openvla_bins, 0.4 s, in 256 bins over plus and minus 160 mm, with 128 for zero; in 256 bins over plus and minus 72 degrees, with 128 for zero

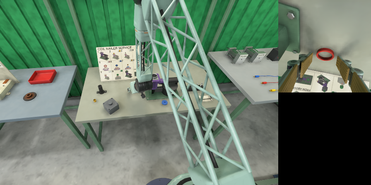R -34 -32 1097, -18 5 98, -96 21 -19, 80. Camera 815, 0 -68 -73

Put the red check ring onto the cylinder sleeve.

128 128 128 128 128 128 75
